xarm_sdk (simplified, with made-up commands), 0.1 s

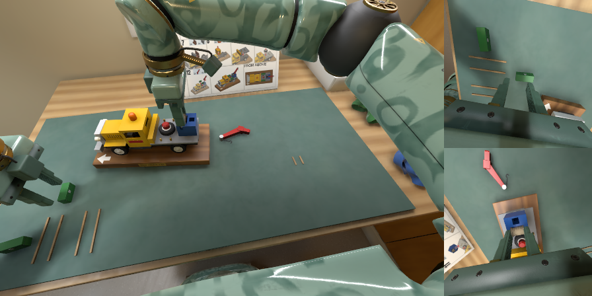R 484 31 129, -1 0 -100, -99 11 1, 25. L 370 322 70, 0 0 -100, 100 -7 0, 35. Base. Head -10 55. Camera 165 -12 435, 57 -10 -82, -17 -98 0
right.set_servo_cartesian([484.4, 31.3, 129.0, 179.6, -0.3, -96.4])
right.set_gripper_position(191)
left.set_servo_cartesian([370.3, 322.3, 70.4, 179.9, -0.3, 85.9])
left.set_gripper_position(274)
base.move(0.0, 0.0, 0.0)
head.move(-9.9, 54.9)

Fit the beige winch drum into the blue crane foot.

right.set_servo_cartesian([483.0, 31.9, 127.5, 179.6, -0.4, -96.4])
right.set_gripper_position(0)
left.set_servo_cartesian([370.6, 322.0, 70.4, 180.0, -0.3, 85.8])
